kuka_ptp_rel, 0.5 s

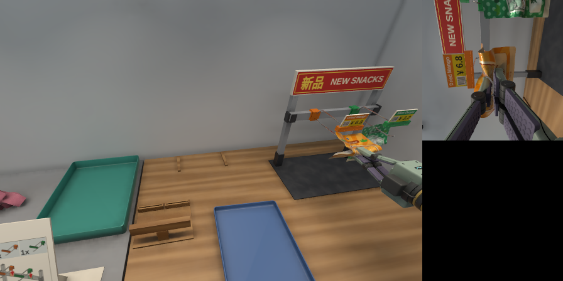R joints 95 53 -49 108 97 -57 -119, 716 -324 1034, 94 32 -8, -7 -3 -100, 2. Torso joints 601. Base. Head 9 33. Camera 244 13 1350, 83 12 -55, 15 -99 0

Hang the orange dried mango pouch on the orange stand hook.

PTP_REL {A1 -0.16, A2 -1.02, A3 -1.77, A4 -0.36, A5 -0.67, A6 1.39, A7 -1.31}
GRIP(1.6)
SET_torso({t1 -1.4})
